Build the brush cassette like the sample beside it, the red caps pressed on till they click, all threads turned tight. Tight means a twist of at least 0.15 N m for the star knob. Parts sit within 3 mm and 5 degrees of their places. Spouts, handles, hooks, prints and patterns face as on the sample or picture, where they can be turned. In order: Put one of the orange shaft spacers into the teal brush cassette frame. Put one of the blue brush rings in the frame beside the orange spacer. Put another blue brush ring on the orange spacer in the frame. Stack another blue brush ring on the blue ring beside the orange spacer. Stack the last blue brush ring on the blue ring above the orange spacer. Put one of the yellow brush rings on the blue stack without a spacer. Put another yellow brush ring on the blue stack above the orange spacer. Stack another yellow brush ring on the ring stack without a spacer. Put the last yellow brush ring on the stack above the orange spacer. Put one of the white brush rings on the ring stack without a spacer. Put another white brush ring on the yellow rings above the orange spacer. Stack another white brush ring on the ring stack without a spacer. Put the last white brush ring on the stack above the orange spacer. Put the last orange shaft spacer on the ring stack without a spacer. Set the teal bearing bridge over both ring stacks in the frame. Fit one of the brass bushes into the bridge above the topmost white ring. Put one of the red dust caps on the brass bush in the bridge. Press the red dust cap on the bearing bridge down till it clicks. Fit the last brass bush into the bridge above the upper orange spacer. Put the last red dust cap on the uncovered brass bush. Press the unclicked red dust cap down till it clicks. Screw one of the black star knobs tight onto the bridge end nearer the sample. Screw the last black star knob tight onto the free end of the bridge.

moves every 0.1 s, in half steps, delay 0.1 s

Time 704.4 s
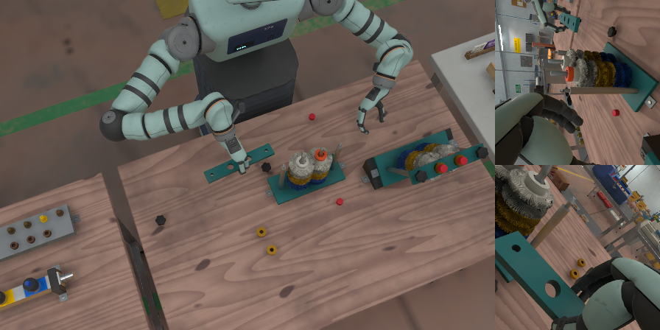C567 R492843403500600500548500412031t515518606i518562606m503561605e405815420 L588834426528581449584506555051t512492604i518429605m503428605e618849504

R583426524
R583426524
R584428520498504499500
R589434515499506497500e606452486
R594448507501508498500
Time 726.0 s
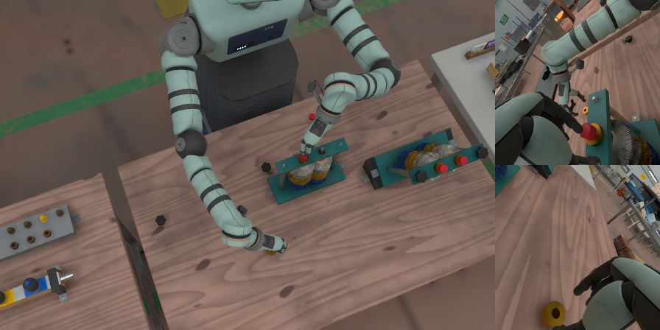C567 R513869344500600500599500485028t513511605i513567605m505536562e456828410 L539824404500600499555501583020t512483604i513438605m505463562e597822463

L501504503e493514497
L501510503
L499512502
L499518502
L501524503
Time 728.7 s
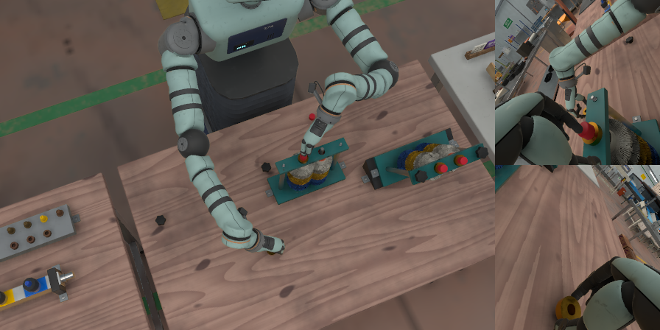C567 R513876345500600500599500485016t513519604i513558605m505536562e458831411 L539825404499600497556503583020t512483604i513437605m505463562e597826463

R501480503t501510498m500500497 L500504500
R510462513i501490498 L499482502
R526446532500502500500m500500497 L500454506504502500500i501499501
R537434549 L504454523505506504500i499500500
R546428559500502500500 L508484546506510507500i499500499e518504515
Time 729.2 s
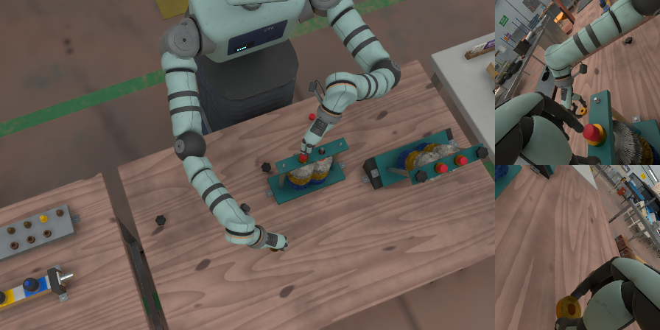C567 R516870347500600500599500484014t513520604i513558605m505536557e454832411 L539821404499600500556501583021t512483604i514437606m505463562e597821462

R551430561m500500498 L513522561507512509500e526538527
R554430560502502501500 L519552567511514511500e533562541
R553432557 L520568570512516513500
R550432558m500501498 L517572573512516513500
R549432562 L514572574513516511500
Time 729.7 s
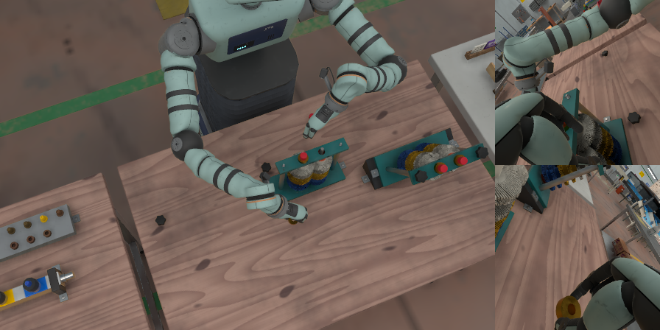C567 R530850363499600500598501482014t513520604i513557605m505536554e454828410 L543828420490599507566501576021t512483604i513437605m505463562e605830471

R548430564 L514570574513516511500e518572565
R544432564 L516570575515516512500e513572567
R539432565 L517572573515518510500e511566571
R534438571 L515572572515518510500e508560574
R529446580501498498500 L515572572515516510500e504554579
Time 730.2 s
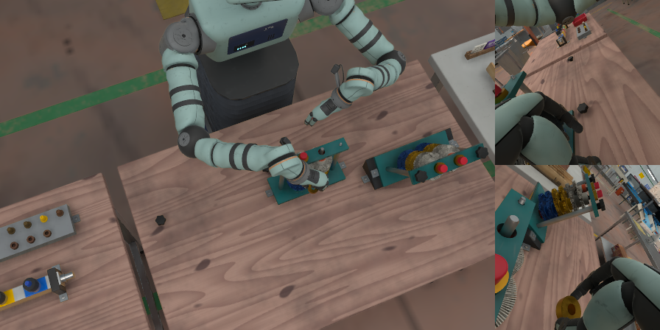C567 R543832380499600500598501482015t513520604i513557605m505537553e460819409 L547848440482596521576500565021t512483604i513437605m505463562e611849490

R520458585 L513572565513516510500e497550574
R514468585502496501500 L509572553512516507500e491546563
R507480569 L505562536511512504500e487534544
R503494546 L502544518509508504500
R501500526 L500524506
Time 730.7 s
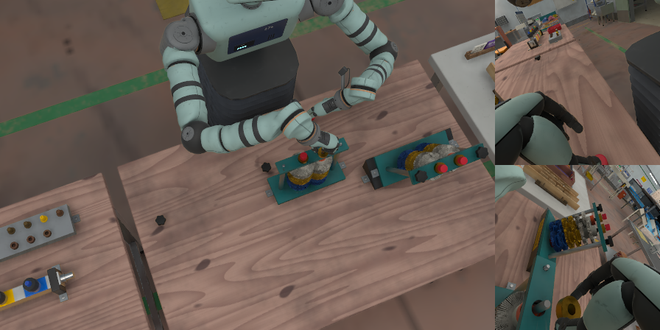C567 R549822401499600500599501484015t513520604i513557605m505537553e462813409 L550867456478591535585500553021t512483604i513437605m505463562e610862509

R498500510 L497508501
hold
hold
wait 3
L498498499
hold
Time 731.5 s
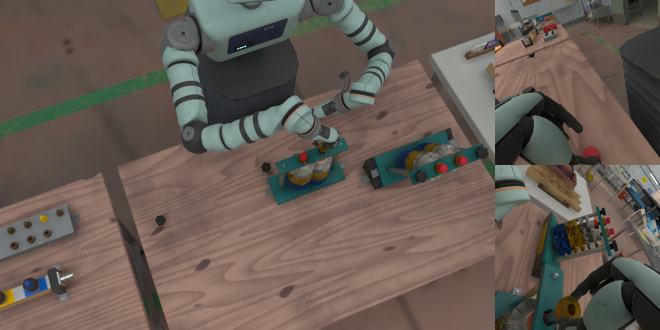C567 R549822405499600501599501484015t513520604i513557605m505537553e462813409 L550871457477590537585500552021t512483604i513437605m505463562e609863510

hold
hold
R497502503 L497510501
R498510506499498497500t502510498 L497524501
R499516504 L497530501
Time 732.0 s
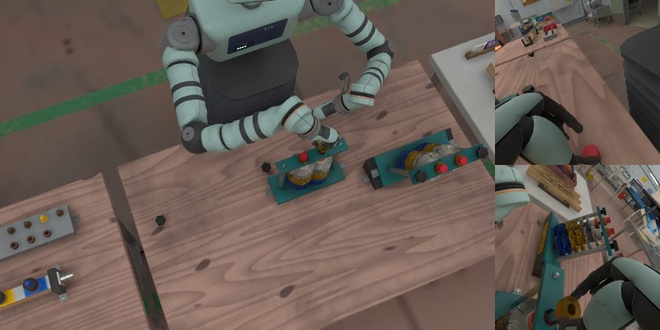C567 R549823405500600500599500484015t513520604i513557605m505537553e462814409 L550873457477590537585500552021t512483604i513437605m505463562e609864510

R497520503 L499528502
R497522503 L499516502
R499520502 L497502501500502500500
R499516502
R497512501 L499496502500500500500
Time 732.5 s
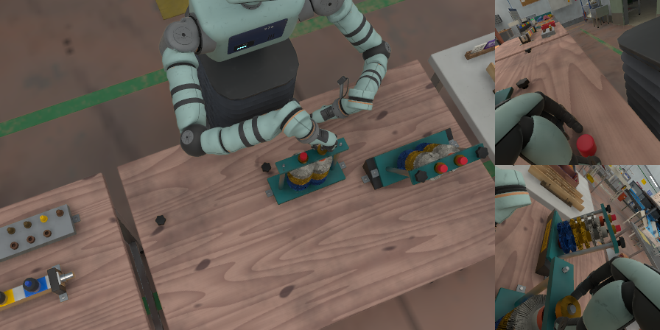C567 R549829405500600500599500485015t514520604i513557605m505537553e461818409 L550878457477590538586500551021t512483604i513437605m505463562e606867513

hold
hold
hold
Rt500505499i500495499 Lt501495500i500505500
Rt500499500i500499500 Lt500489500i500511500
R499498504i500501500 Lt500489500i500512500
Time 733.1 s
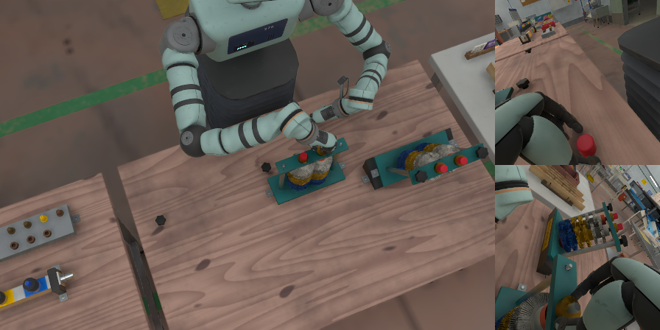C567 R549831405500600500599500485015t514520604i513558605m505537553e460820409 L550878457477590538586500551019t512482604i513438605m505463562e606867513

Rt500499500i500502500 Lt500498499i500503499
Rt500498500i500503500 Lt501494498i501506498m500500498
Rt500497500i500503500 Lt501490497i501509497m500500497
Rt500493500i500508500m500499504
Ri500509500m500499506 Lm500500497
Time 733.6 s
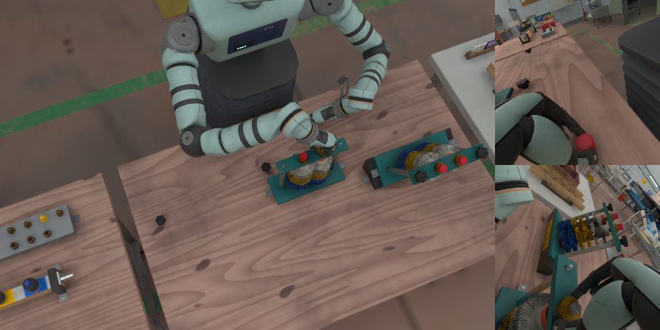C567 R549831405501600500599499485019t514517604i513560605m505537553e460820409 L550878457477590538586500551008t513475604i513446605m506463560e606867513

Rt499496500i500508500m500499506 Li502509498
Ri500506500m500500505 Lm500500497
R497490501i500503500m500500504
R497478501i500499500
R494464504i500497500 Lm500500498
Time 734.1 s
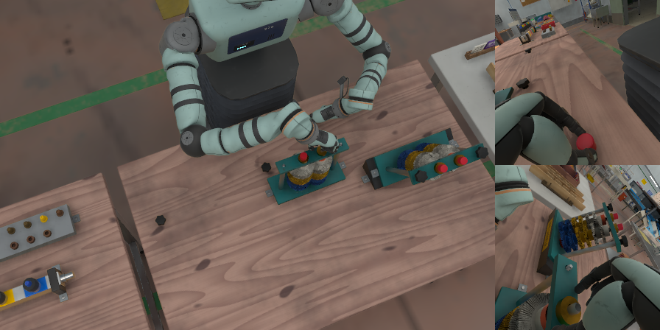C567 R549830405500600500599500485030t513511604i513571605m505536561e461820409 L550878457477590538586500551007t513475604i514447605m506463556e606867513

R487454506500498500500i500497500
R464458514500494500500i500498500 L497490501e496502494
R434474526500490500500 L498480499m500499498
R418498535500488500500e433518495 L494462489
R417524543500484500500 L489440474
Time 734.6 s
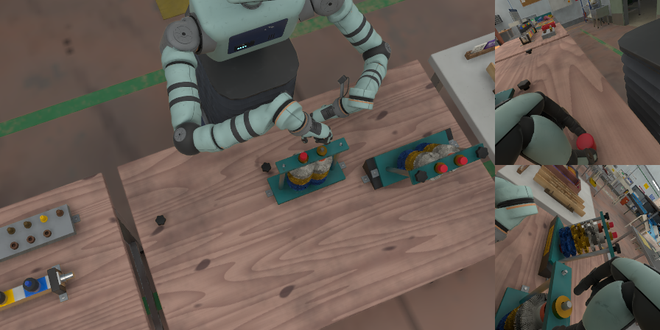C567 R542822408501600500599499489028t513511604i513568605m505536562e454814408 L550876457477590537586500551008t513475604i514447605m506463554e607866512

R426550540502482501500 L486426460500498500500
R440574528501480503500 L485420451500496500500e506454423
R449588515501480503500 L485416445500494500500e500452423
R454592503502478501500 L488416444500494500500e497446426
R455590493502478501500 L489416444500492500500
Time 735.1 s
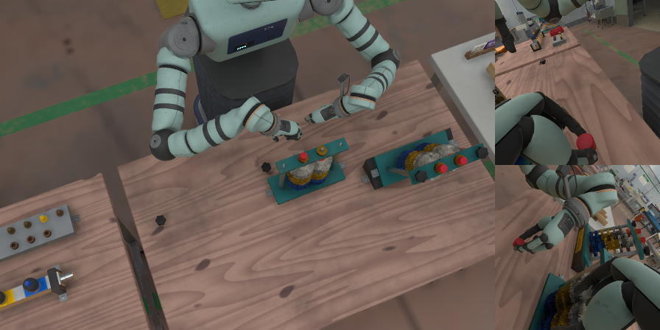C567 R523838416501600500600499506028t513511604i513568605m505536562e437829410 L547857445477590537584500554008t513475604i514447605m506462553e610854494

R458590488500476500500e464574537 L492418443499488502500
R463588485499476502500e473568537 L497420441497486501500
R466582487499478502500e480556535 L501422438498484499500
R476566491500482500500 L505426433500482500500
R487544495500488500500 L509432428499480502500
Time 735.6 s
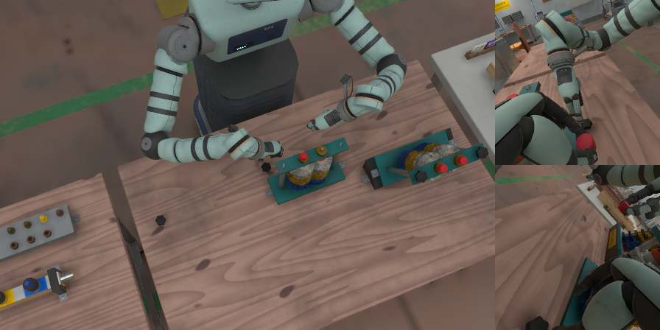C567 R512863413500600500596500528028t513511604i513568605m505536562e426848420 L545835428473590534578500563008t513475604i514447605m506462553e608837477

R494522500499492502500 L512448425497480501500
R497506501 L515470424498480499500e469472464
L514488437498482499500
L510498457498486499500
L506502479498492499500t502490498
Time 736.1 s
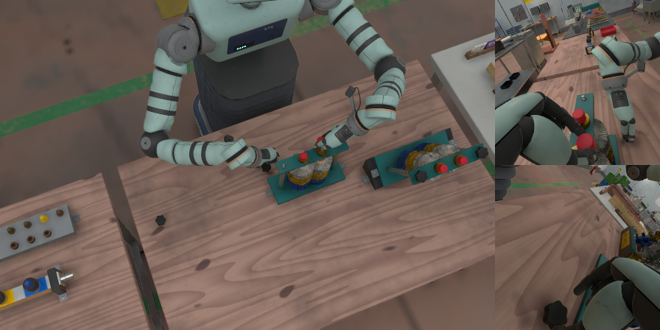C567 R510870412500600501594500534028t513511604i513568605m505536562e425851423 L548823407467590529566500575008t513475604i514447605m506462553e602825467

L502502494498496499500
hold
hold
hold
hold
hold
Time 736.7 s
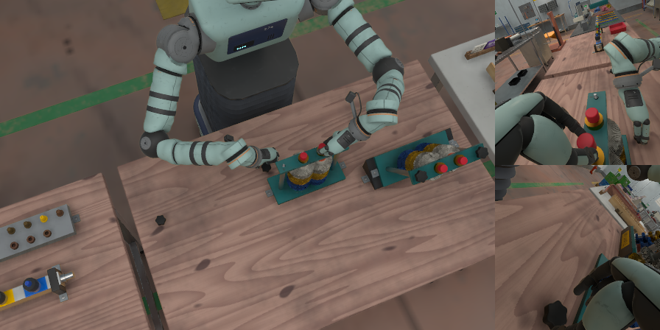C567 R510869412500600500594500534028t513511604i513568605m505536562e425851423 L549824404466590527563500578008t514475604i514446605m506462553e601825466

L500498504
hold
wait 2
L503506503
L503514503
L503514503
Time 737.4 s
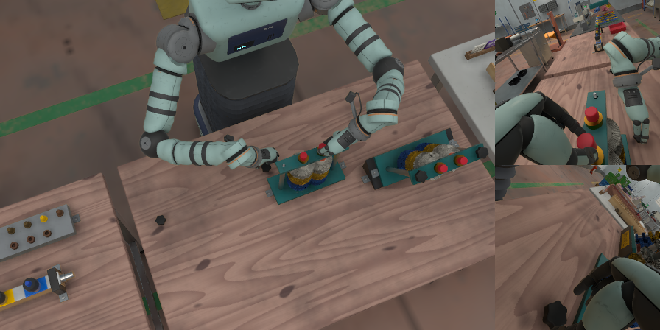C567 R510869412500600500594500534028t513511604i513568605m505536562e425851423 L549825404466590527563500578008t514475604i514446605m506462553e601826466

L501512503
hold
L499500504
hold
hold
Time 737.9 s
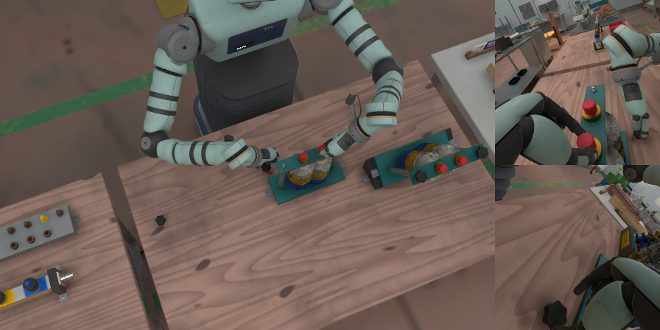C567 R510869412500600500594500534028t513511604i513568605m505536562e425851423 L550828404466590527563500578008t514474604i514446605m506462553e601828467

L499496502t500493498i500507498
L499494502t500498499i500502499
Lt500501500i500499500
L501494503t500501500i501499500
L501486503t500502500i500498500
